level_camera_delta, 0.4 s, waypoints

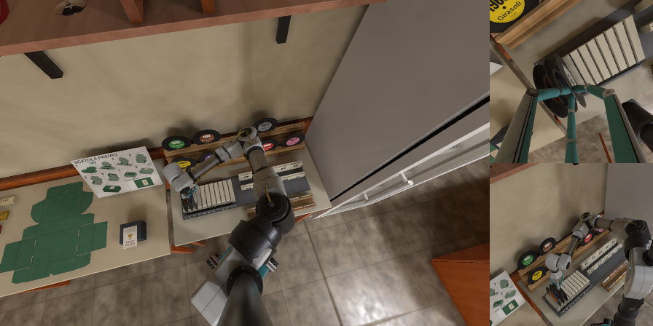R -312 1094 335, 1 100 1, 68 0 -73, 0, tips 0 -4 198, 6 4 199, -4 2 199. Base. Head -49 64. Camera 1270, 0 90 43, 100 0 0

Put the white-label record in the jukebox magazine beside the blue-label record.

R502502501500500500500t500501498i493496496m506497495 B500500500 E501500
